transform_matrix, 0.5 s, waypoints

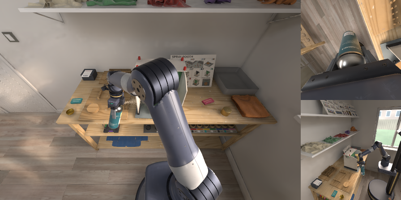R 418 355 216, -25 13 -96, 95 -16 -27, 65. Base. Head 0 49. Camera 20 155 786, 66 0 -75, 0 -100 0
matrix: 0.194 0.948 -0.252 0.418 0.977 -0.164 0.135 0.355 0.086 -0.272 -0.958 0.216; gripper: 0.065
base: 0.000 0.000 0.000
head: 0.001 0.849

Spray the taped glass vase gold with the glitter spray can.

matrix: 0.197 0.942 -0.272 0.419 0.973 -0.155 0.169 0.354 0.117 -0.298 -0.947 0.152; gripper: 0.055
